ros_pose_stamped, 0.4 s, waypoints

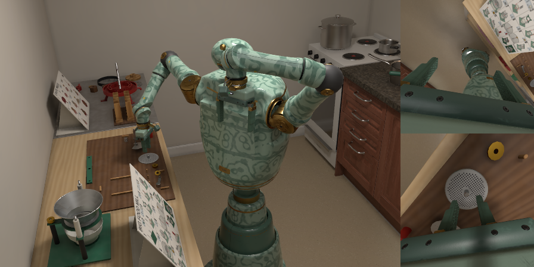R 117 -549 74, 0 0 -100, 91 41 0, 35. L 356 233 545, 7 0 -100, 0 -100 0, 110. Base. Camera 1317 1009 1168, -63 -62 -47, -67 74 -6
right_pose: {position: {x: 0.1172, y: -0.5494, z: 0.0739}, orientation: {x: 0.544, y: 0.839, z: -0.001, w: 0.001}}
right_gripper: {position: 0.0350}
left_pose: {position: {x: 0.3557, y: 0.2328, z: 0.5447}, orientation: {x: 0.999, y: 0.002, z: 0.034, w: 0.001}}
left_gripper: {position: 0.1100}
base: {forward: 0.0000, left: 0.0000, turn_left: 0.000}

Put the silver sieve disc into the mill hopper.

right_pose: {position: {x: 0.1153, y: -0.5493, z: 0.0303}, orientation: {x: 0.644, y: 0.765, z: -0.001, w: 0.000}}
left_pose: {position: {x: 0.3555, y: 0.2327, z: 0.5448}, orientation: {x: 0.999, y: 0.002, z: 0.034, w: 0.001}}
